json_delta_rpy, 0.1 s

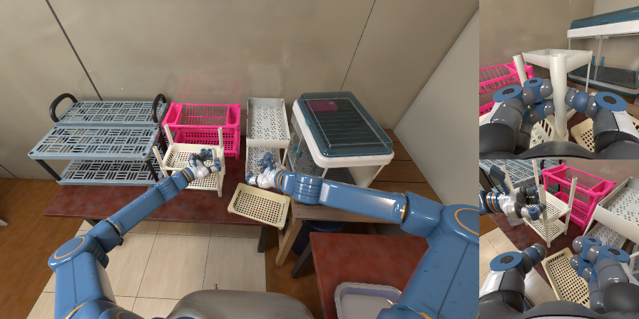R 531 -38 344, 65 58 -50, 67 -75 0, 33, tips 0 -29 116, 15 27 117, -15 27 117. L 640 134 287, 72 -70 1, -70 -72 0, 11, tips 0 18 106, 15 -15 109, -15 -16 109. Camera 60 4 918, 67 3 -74, 5 -100 0

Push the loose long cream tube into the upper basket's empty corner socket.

{"right": {"grip": 0.28}, "left": {"position": {"x": -0.6, "y": 0.4, "z": -0.4}, "grip": 0.00}}
